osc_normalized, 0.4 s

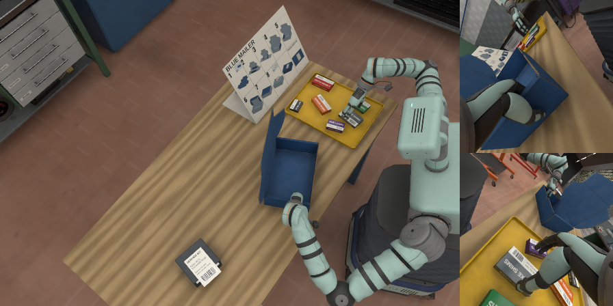R 365 -308 62, 0 0 -100, 57 82 0, 66, tips 13 0 104, 18 79 106, 3 79 105. L 526 141 33, 10 -1 -99, -5 100 -2, 4, tips 12 -33 104, 17 -48 105, 2 -49 105. Base. Camera 497 679 1423, 20 -45 -87, -96 -25 -10

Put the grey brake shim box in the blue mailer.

[-0.004, 0.004, -0.202, 0.000, 0.000, 0.000, -0.64, 0.000, 0.000, 0.000, 0.000, 0.000, 0.000, 0.000, 0.000, 0.000, -0.033, 0.070, 0.004, 0.003, -0.005, -0.071, 1.00, 0.000, 0.000, 0.000, 0.000, 0.000, 0.000, 0.000, 0.000, 0.000, 0.000, 0.000, 0.000]
